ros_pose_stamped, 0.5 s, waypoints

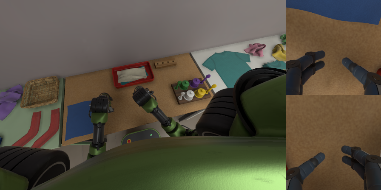R 369 -69 86, 0 -1 -100, -100 5 0, 33, tips 0 -26 146, 12 25 147, -12 25 147. L 378 147 86, 1 0 -100, 100 5 1, 34, tips 0 26 146, 12 -25 147, -12 -25 147. Base. Camera 90 -15 795, 40 -10 -91, -25 -97 0
right_pose: {position: {x: 0.3688, y: -0.0694, z: 0.0861}, orientation: {x: 0.689, y: -0.724, z: 0.004, w: 0.001}}
right_gripper: {position: 0.0332}
right_thumb: {thumb_x: 0.0000, thumb_y: -0.0258, thumb_z: 0.1456}
right_index: {index_x: 0.0115, index_y: 0.0245, index_z: 0.1470}
right_middle: {middle_x: -0.0115, middle_y: 0.0245, middle_z: 0.1468}
left_pose: {position: {x: 0.3776, y: 0.1465, z: 0.0858}, orientation: {x: 0.688, y: 0.725, z: 0.004, w: 0.003}}
left_gripper: {position: 0.0339}
left_thumb: {thumb_x: 0.0000, thumb_y: 0.0262, thumb_z: 0.1457}
left_index: {index_x: 0.0115, index_y: -0.0248, index_z: 0.1465}
left_middle: {middle_x: -0.0115, middle_y: -0.0248, middle_z: 0.1468}
base: {forward: 0.0000, left: 0.0000, turn_left: 0.000}

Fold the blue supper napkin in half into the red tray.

right_pose: {position: {x: 0.2966, y: -0.0375, z: 0.0645}, orientation: {x: 0.702, y: -0.712, z: 0.004, w: 0.001}}
right_gripper: {position: 0.0353}
right_thumb: {thumb_x: 0.0000, thumb_y: -0.0268, thumb_z: 0.1456}
right_index: {index_x: 0.0115, index_y: 0.0247, index_z: 0.1470}
right_middle: {middle_x: -0.0115, middle_y: 0.0257, middle_z: 0.1469}
left_pose: {position: {x: 0.2988, y: 0.1787, z: 0.0651}, orientation: {x: 0.688, y: 0.725, z: 0.006, w: 0.007}}
left_gripper: {position: 0.0342}
left_thumb: {thumb_x: 0.0000, thumb_y: 0.0254, thumb_z: 0.1457}
left_index: {index_x: 0.0115, index_y: -0.0250, index_z: 0.1465}
left_middle: {middle_x: -0.0115, middle_y: -0.0241, middle_z: 0.1467}
base: {forward: 0.0000, left: 0.0001, turn_left: 0.000}
